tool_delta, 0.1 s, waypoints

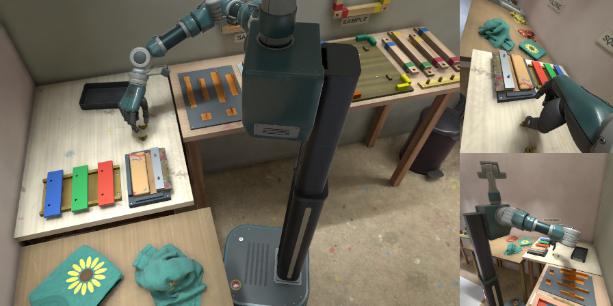R -320 912 885, 7 98 -19, -40 -15 -90, 27, tips 15 18 125, 15 75 126, 6 43 74, -10 41 66, -21 39 59. Base. Camera 1005, -1 77 64, 100 1 0

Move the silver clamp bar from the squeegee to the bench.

R541536510496507536501t500500500i500500500m500500500r500499500l500500499 B500500500
